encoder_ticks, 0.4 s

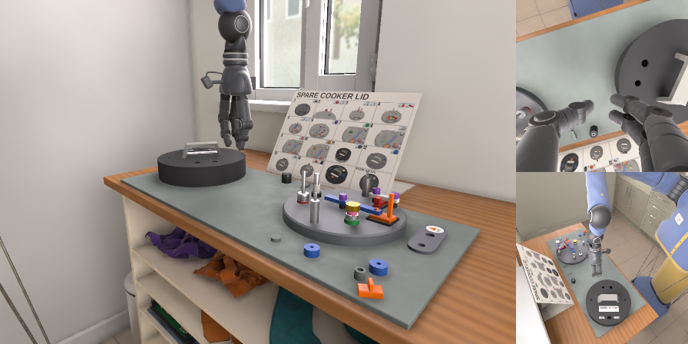R joints 110 19 -109 111 -69 13 94, 673 37 138, 1 4 -100, 3 100 4, 25, tips 0 -25 177, 15 23 178, -15 23 178. Torso joints 716. Base. Camera 362 -701 278, 43 86 -27, 89 -45 -1
3303,2260,806,3312,1259,2193,3115,25,0,-25,177,15,23,178,-15,23,178,716,0,0,2048

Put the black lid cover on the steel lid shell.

3283,2143,854,3264,1248,2192,3283,25,0,-25,177,15,24,178,-15,23,178,716,0,0,2048
